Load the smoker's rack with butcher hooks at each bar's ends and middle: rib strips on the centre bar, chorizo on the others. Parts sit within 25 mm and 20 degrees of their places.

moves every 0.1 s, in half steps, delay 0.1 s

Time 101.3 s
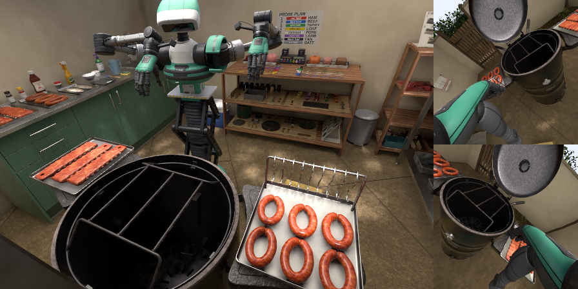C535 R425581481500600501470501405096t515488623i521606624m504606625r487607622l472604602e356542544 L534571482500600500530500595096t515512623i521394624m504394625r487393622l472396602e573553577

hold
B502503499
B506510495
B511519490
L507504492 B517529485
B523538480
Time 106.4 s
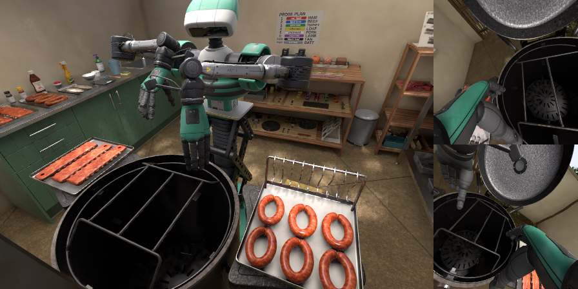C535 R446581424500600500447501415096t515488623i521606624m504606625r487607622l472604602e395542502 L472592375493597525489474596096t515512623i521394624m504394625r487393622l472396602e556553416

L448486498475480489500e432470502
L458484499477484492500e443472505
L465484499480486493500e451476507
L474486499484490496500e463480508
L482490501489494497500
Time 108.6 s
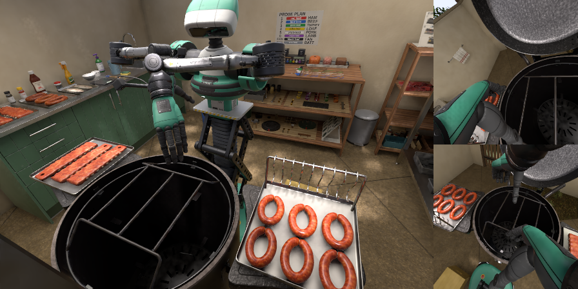C535 R468587430554583516466539414096t515488623i521606624m504606625r487607622l472604602e390547505 L459587374500600500470500595096t515512623i521394624m504394625r487393622l472396602e535543417

R565462513516510419500e479532519
R556444505517516414500e478534522
R542426492519524408500e479532524
R517414477521532405500e478532529
R486410460525540403500e479534531 Le500500500
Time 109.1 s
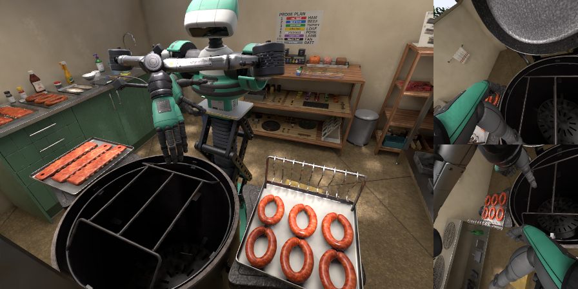C535 R484571431597521512495566425096t515488623i521606624m504606625r487607622l472604602e385554510 L459587374500600500470500595096t515512623i521394624m504394625r487393622l472396602e535543417

R453414442528548401500e479534531
R419428427531558401500e479538535
R383450417537566405500e482534536
R354476418543570406500e483532538
R338490432551568404500
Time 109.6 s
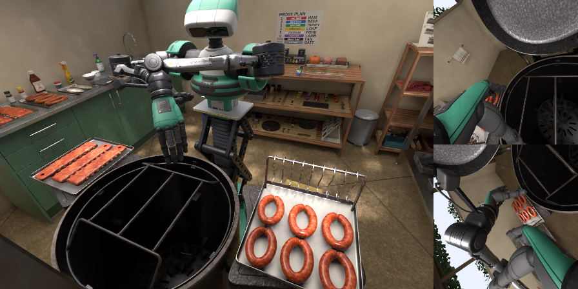C535 R464551412573445459525576441096t515488623i521606624m504606625r487607622l472604602e380562518 L459587374500600500470500595096t515512623i521394624m504394625r487393622l472396602e535543417

R342490455558560393500
R355476480560552380500
R372486502559546374500
R389504520554542374500
R411524533552538378500
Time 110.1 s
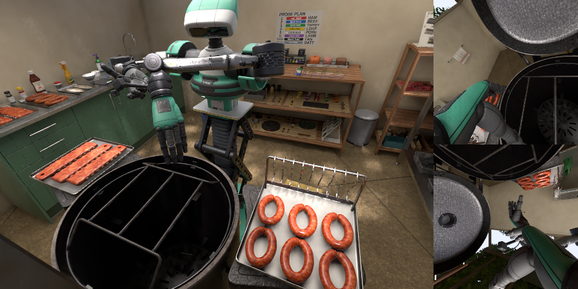C535 R422549403479455413571554455096t515488623i521606624m504606625r487607622l472604602e377565528 L459587374500600500470500595096t515512623i521394624m504394625r487393622l472396602e535543417

R431538544550538383500e494492534
R451546556549538389500
R471550565548536396500
R489550573546534404500
R505546578547534413500
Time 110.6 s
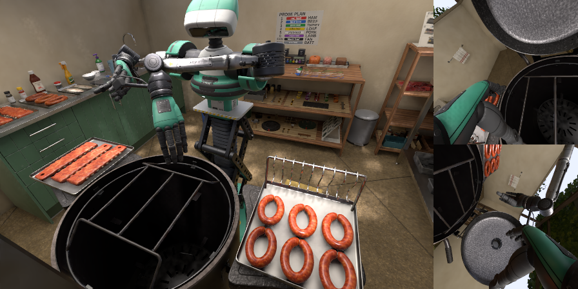C535 R407563417444538427578496438096t515488623i521606624m504606625r487607622l472604602e375565537 L459588374500600500470500595096t515512623i521394624m504394625r487393622l472396602e535543417

R516540581546534420500
R524534581544532428500
R525528580541528439500
R529522578539526448500
R528514572537524456500
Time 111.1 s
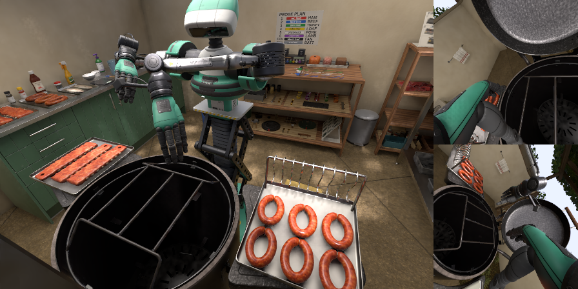C535 R412575440471589466548483414096t515488623i521606624m504606625r487607622l472604602e375564545 L459588374500600500470500595096t515512623i521394624m504394625r487393622l472396602e535543417

R528510565534520462500
R526506557529516470500
R521504548525514476500
R515502538520510482500
R511500526515508487500
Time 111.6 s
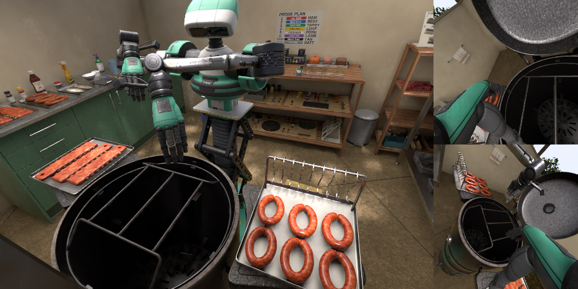C535 R420577457495600494529496404096t515488623i521606624m504606625r487607622l472604602e375563550 L459587374500600500470500595096t515512623i521394624m504394625r487393622l472396602e535543417

R507500517509504492500
hold
R501500502
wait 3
Ri499500500m500490500r500497501
Ri497500500m500466493r500476499l501488505
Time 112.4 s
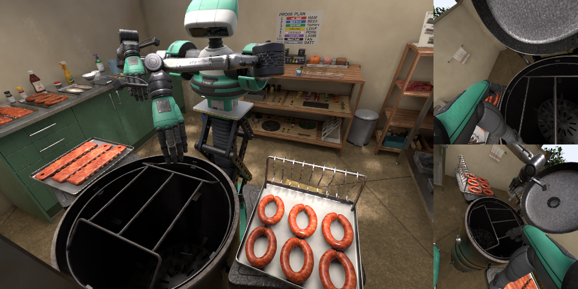C535 R421578460500600500527500404096t515488623i521606624m504606625r487607622l472604602e375563551 L459587374500600500470500595096t515512623i521394624m504394625r487393622l472396602e535543417

Ri495500500m501445471r501442481l505457504
Ri495500500m502451457r502440455l507437481
Rm502473461r502461451l505450456
Rm501492479r501488467l503477458
Rm500498493r501499488
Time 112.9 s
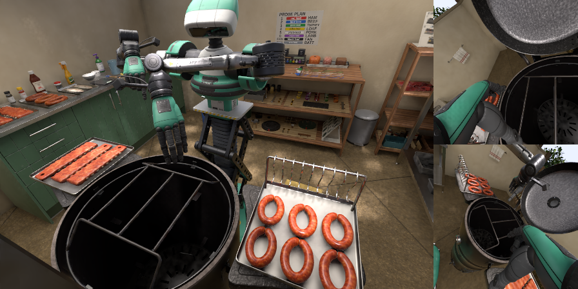C535 R421578460500600500527500404072t515488623i515605624m506545581r489540576l478538575e375563551 L459587374500600500470500595096t515512623i521394624m504394625r487393622l472396602e535543417

Rm500499495r501500497
Rr501500498l501500498
Rr500500498l501500498 Lr500501500
Rr500500498 Li501500500m501500500r500518501l500505503
Rr500500498l500500498 Li502500500r500547490l503533506
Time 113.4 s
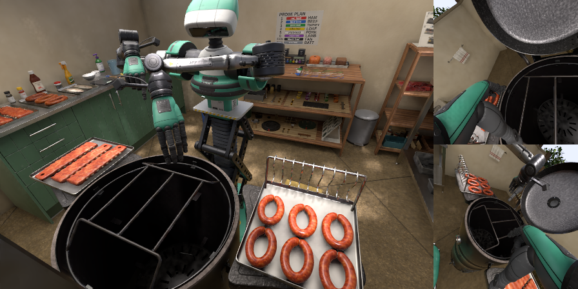C535 R421578460500600500527500404072t515488623i515605624m506543575r490539569l479538562e375563551 L459587374500600500470500595096t515512623i521394624m504394625r487394622l472396602e535543417

Lm502500500r502563461l507560489
Li502500500r503545449l507558460
Rr500501499l500501499 Lr502519457l503530455
Ll501506469
Lr500500494l501499491
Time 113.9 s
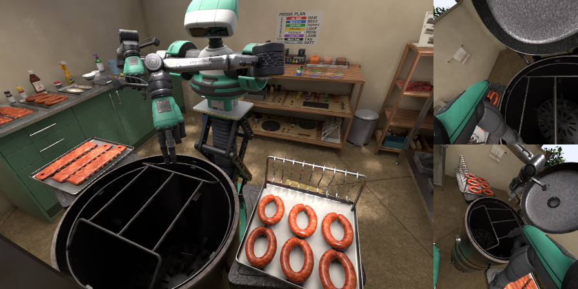C535 R421578460500600500527500404072t515488623i515605624m506543575r491540567l479539560e375563551 L459587374500600500470500595096t515512623i524395624m506394625r490460570l478462567e535543417

Lr500500498l501500498
R500500500500502500500t500503501i500492502 L502500499t500497501i500506501m500503500l500500497
R489502497502504499500t500508502i500486502 L513502495500498500500t500492501i500511501m500508500r500500499
R473504493501506497500t500511501i500484501 L527506487500496500500t500488501i500514501m500512500
R447510484499512494500t500511501i500488500 L552512475500492500500t500488500i500512500m500512500
R425516478498518492500t500510500i500490500 L574518464500490500500t500489500i500511500m500512500
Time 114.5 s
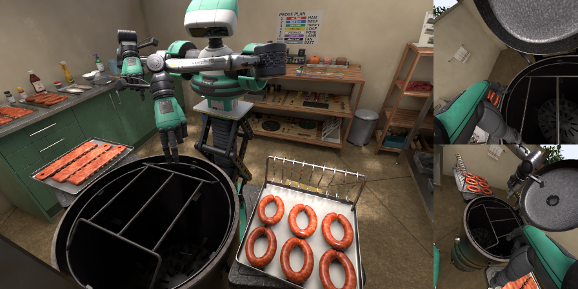C535 R419578460501600500524500403057t515495625i515592626m506543575r491540566l479539560e375563551 L461588372500600500469500595086t515504624i524406626m506401625r490460566l478461560e537544417

R408522472498522489500t500510500i500488500 L589522458498488501500t500488500i500511500m500512500e566510499
R398524471498524489500t500510500i500488500 L594524455498486501500t500486500i500511500m500512500e568512502
R395524470498524489500t500510500i500489500 L598522453498486501500t500488500i500512500m500512500e565514504
R395522470498524489500t500509500i500488500 L598524453500486500500t500489500i500510500m500512500e561518506
R394522469498524489500t500509500i500488500 L597524451499484498500t500491500i500506500m500507500e559518510
